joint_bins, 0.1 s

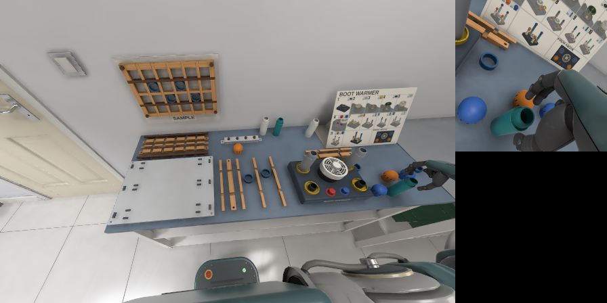R joints 5 66 35 37 74 -69 -55, 340 -775 126, 0 0 -100, 98 -18 0, 52, tips 15 13 124, 24 80 125, 7 80 126, -10 40 66, -22 39 59. Torso joints 732. Base. Camera 126 -14 668, 62 -5 -78, -9 -100 0

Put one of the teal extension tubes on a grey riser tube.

131 127 126 124 128 130 124 139 128 128 128 128 128 128 128 128 128 128 128 128 128 128 128 128 128 128 128
